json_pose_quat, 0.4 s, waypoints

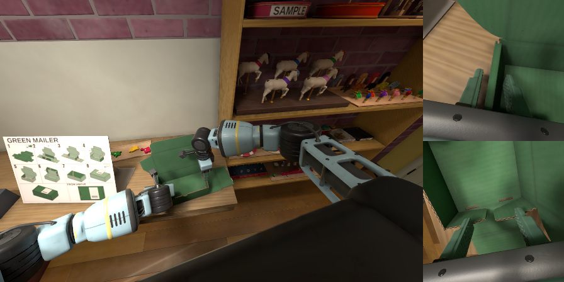R 512 -113 74, 2 1 -100, 100 1 2, 64. L 524 101 32, 69 16 -71, 1 -98 -21, 32. Base. Camera 119 -25 630, 71 -23 -67, -30 -95 0
{"right": {"position": [0.512, -0.113, 0.074], "rotation": [0.002, 0.704, 0.710, 0.009], "gripper": 0.064}, "left": {"position": [0.524, 0.101, 0.032], "rotation": [0.100, -0.923, 0.032, -0.369], "gripper": 0.032}, "base": [0.000, 0.000, 0.000]}

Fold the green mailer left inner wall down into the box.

{"right": {"position": [0.507, -0.117, 0.056], "rotation": [-0.002, 0.704, 0.710, -0.003]}, "left": {"position": [0.524, 0.098, 0.028], "rotation": [0.128, -0.920, 0.038, -0.369]}}
